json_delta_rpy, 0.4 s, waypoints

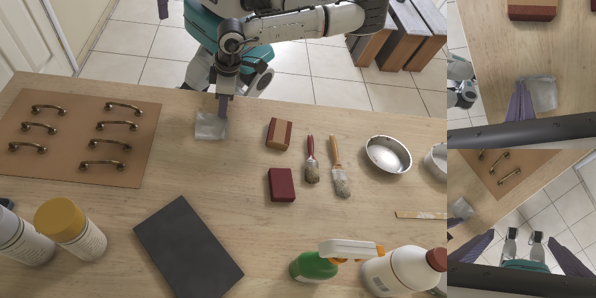R 366 70 250, 0 0 -100, 0 -100 0, 128. L 326 357 33, 0 1 -100, 71 71 1, 0. Camera 728 748 666, -41 -37 -83, -75 65 8

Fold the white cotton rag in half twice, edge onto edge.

{"right": {"position": {"x": 0.0, "y": 0.1, "z": -0.3}}, "left": {"position": {"x": 1.2, "y": 4.3, "z": 8.0}, "rotation": {"roll": 0.1, "pitch": -0.1, "yaw": 0.0}, "grip": 0.02}}
